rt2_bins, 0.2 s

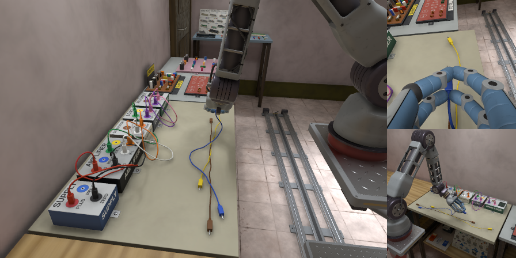R 661 -236 113, 7 -80 -60, -100 -1 -9, 0, tips 18 -2 147, 18 7 148, -18 3 146, -18 -13 146. Base. Camera 659 655 514, 9 -86 -49, -99 -11 2

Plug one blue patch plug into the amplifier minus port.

0 146 156 142 144 120 115 255 128 128 128 128 128 128 128 128 128 128 128 128 128 128 128
